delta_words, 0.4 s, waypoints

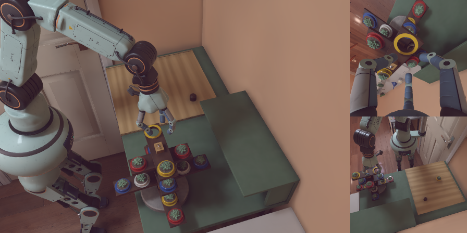R -78 819 657, 15 97 -17, 91 -6 41, 55, tips 0 -36 147, 31 18 147, -31 18 146. Base. Camera 1130, -3 76 65, 100 4 0

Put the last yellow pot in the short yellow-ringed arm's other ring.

R left 20 down 41 away 144 tipaway 3 cw 1 tipleft 2t500500500i500500500m500500500
